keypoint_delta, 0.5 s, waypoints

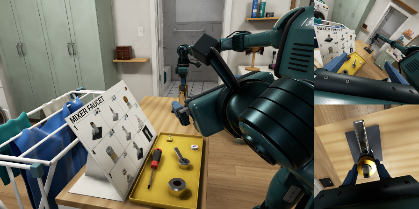R 142 367 1235, 0 100 0, -21 0 -98, 49. L 87 126 375, -10 19 98, 93 -33 17, 110. Base. Camera 508, -1 36 93, 100 3 0

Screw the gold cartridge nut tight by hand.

R499500501501501514502499483 L500500500 B500500500
